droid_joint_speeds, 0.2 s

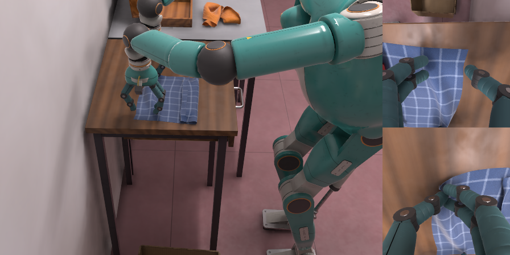R joints 88 37 -72 75 79 -82 -119, 549 -86 795, 0 0 -100, -100 7 0, 0, tips 0 -6 146, 12 4 147, -12 2 147. L joints 94 34 -81 67 -92 78 49, 563 78 793, -4 0 -100, 100 -7 -4, 51, tips 0 35 146, 12 -33 147, -12 -33 147. Torso joints 445. Base. Camera 441 1136 1693, -1 -73 -68, -100 0 2

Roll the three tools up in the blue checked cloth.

[0.00, 0.00, 0.00, 0.00, 0.00, 0.00, 0.00, 1.00, 0.000, 0.000, 0.000, 0.000, 0.000, 0.000, 0.000, 0.000, 0.000, 0.00, -0.02, 0.00, -0.04, 0.00, 0.00, -0.03, 0.57, 0.000, 0.000, 0.000, 0.000, 0.000, 0.000, 0.000, 0.000, 0.000, 0.000, 0.000, 0.000, 0.00]
